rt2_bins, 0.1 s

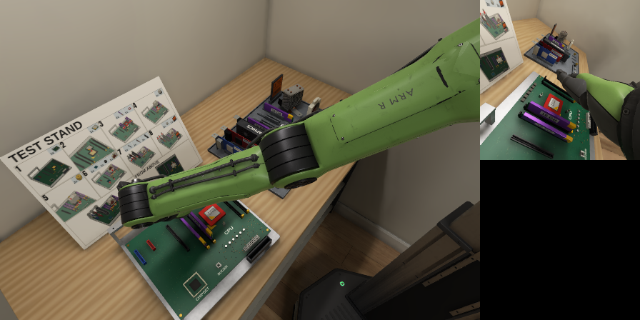R 412 -468 96, -1 -2 -100, -97 -23 2, 28, tips 59 101 77, 25 139 103, 4 149 107, -17 140 103. Base. Camera 482 -114 730, -32 -54 -78, -86 51 0

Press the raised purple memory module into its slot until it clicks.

0 128 128 128 128 128 128 255 121 117 131 127 101 131 129 91 116 130 89 128 128 128 128
